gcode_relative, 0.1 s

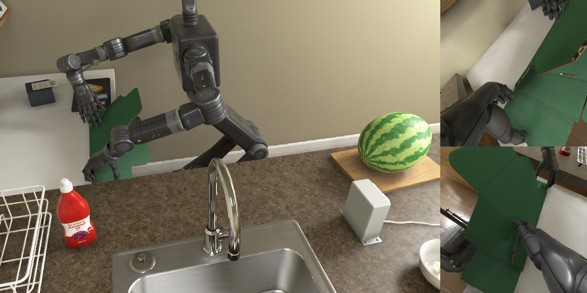R 446 61 909, -30 -36 -88, -8 93 -35, 30, tips 55 104 75, 26 145 95, 3 154 102, -18 145 97, -40 123 86. L 423 480 857, 1 0 -100, -89 45 0, 71, tips 15 -2 124, 21 -89 125, 4 -87 125, -12 -91 121, -27 -92 108. Base. Camera 275 1569 1740, -20 -78 -59, -97 24 2

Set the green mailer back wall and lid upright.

T1 G91 G1 X-3.4 Y-0.9 Z-1.6 A-1.0 B-2.9 C0.6 S27.2
T1 M100 (middle) -0.4 -0.9 0.9
T2 G91 G1 X-0.1 Y-0.5 Z0.1
